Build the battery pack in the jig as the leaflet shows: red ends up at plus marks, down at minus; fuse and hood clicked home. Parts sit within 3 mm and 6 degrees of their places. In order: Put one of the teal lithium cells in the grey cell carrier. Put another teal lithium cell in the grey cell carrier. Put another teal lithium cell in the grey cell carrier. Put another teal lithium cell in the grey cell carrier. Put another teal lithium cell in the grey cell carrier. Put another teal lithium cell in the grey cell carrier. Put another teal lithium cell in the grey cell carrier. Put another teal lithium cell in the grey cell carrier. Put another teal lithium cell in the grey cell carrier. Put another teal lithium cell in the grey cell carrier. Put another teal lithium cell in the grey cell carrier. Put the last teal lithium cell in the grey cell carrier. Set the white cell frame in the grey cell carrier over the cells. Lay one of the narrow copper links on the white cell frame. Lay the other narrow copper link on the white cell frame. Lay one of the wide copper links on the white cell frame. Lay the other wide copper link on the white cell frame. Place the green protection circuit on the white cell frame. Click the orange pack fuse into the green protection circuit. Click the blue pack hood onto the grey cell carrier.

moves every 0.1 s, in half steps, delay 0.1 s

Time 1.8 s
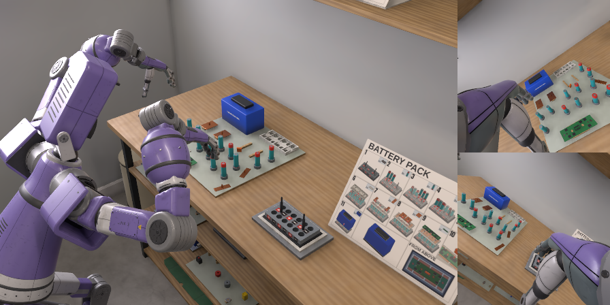C535 R469704539500600500578500562096t515488623i521606624m504606625r487607622e460702465 L432701645500600500421500438096t515512623i521394624m504394625r487393622e350689655

hold
R500496500 L500496500
R500484500e509496511 L498484498e515506504
R498468498e514488519 L498466498e525504505
R498456500e514478521 L500454500e526492501
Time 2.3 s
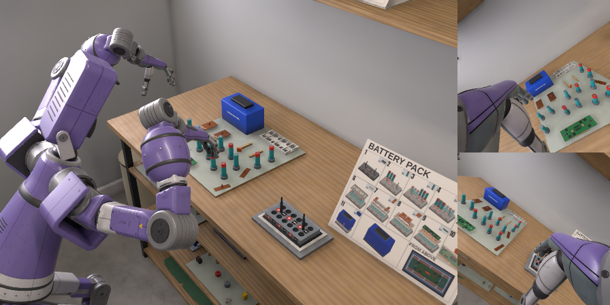C535 R468701539500600500578500562096t515488623i521606624m504606625r487607622e461701467 L432697645501600500421500438096t515512623i521394624m504394625r487393622e353689655

R500450500e515472524 L500450500502500500500e526484497
R500448500500500498500e513468523 L500448500e522478496
R500454500e508468515 L500454500e516474496
R500454500e505466511 L500456500e511470495
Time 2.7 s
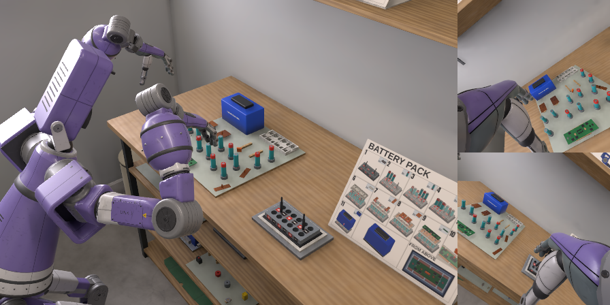C535 R468691539501600500578499562096t515488623i521606624m504606625r487607622e463696471 L432688645501600501421501438096t515512623i521394624m504394625r487393622e357686655

R498456500e503466512 L500456498e511470495
R498460498500500500500e501468508 L500460500e509472495
R500466500e500470504 L500464500e508476495
R500466500e498468502 L500466500e508476495
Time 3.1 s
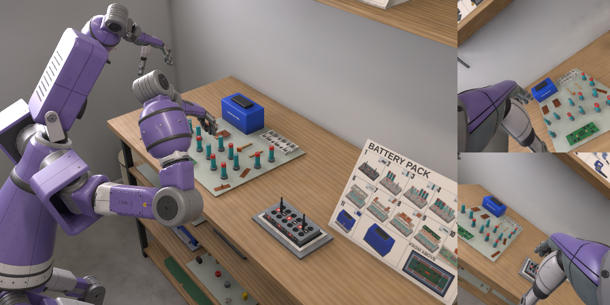C535 R468682539501600501578499562096t515488623i521606624m504606625r487607622e464687473 L432678645501600501421501438096t515512623i521394624m504394625r487393622e359679653

R500466500e498466500 L500466500e508476495
R500460500e496462500 L500462500e511474495
R502460502e496460498 L502462500e511476493
R502474502e493466493 L502476502e509484493
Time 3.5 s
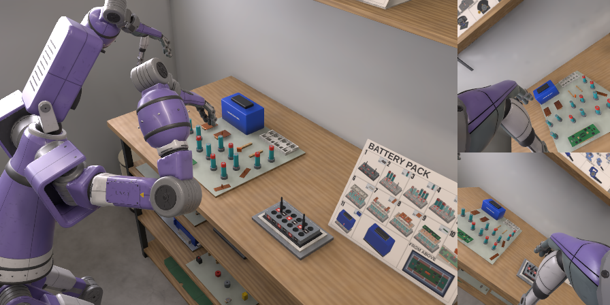C535 R468675539501600500578499562096t515488623i521606624m504606625r487607622e464681474 L432671645501600501421501438096t515512623i521394624m504394625r487393622e361675652

R502492502500500502500 L502494502498500502500e513500494
R502502502 L502504502
hold
hold
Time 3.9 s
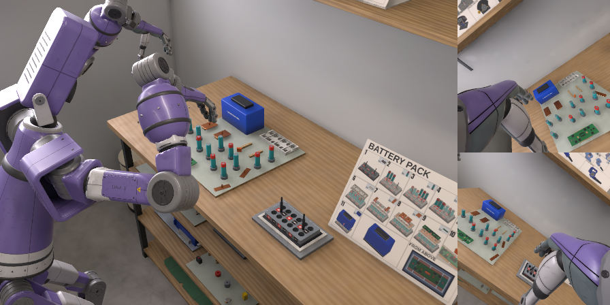C535 R469673539500600500578500562096t515488623i521606624m504606625r487607622e463677472 L432670645500600500421499438096t515512623i521394624m504394625r487393622e363674651

hold
hold
B502498495
B506494483
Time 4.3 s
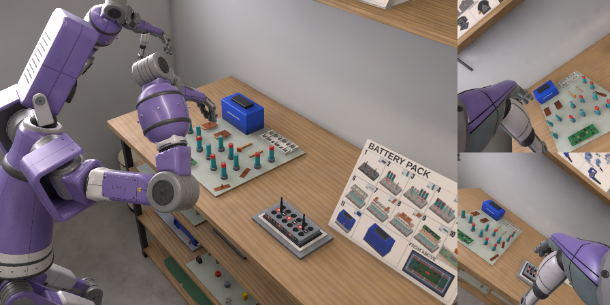C535 R469673539500600500578500562096t515488623i521606624m504606625r487607622e463677472 L432670645500600500421500438096t515512623i521394624m504394625r487393622e363674651

B510489469
B515484455
B518479444
B521476435
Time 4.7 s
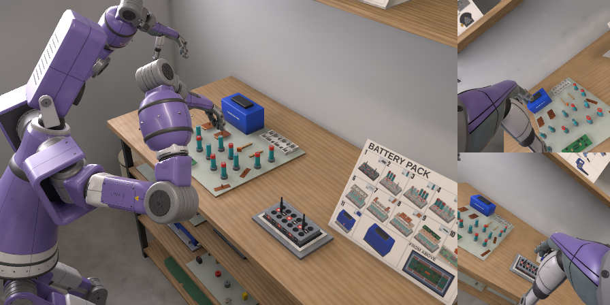C535 R475673526500600500584500554096t515488623i521606624m504606625r487607622e463677463 L449670636500600500415500447096t515512623i521394624m504394625r487393622e378674649

B523473428
B525472424
B525471422
B524471422
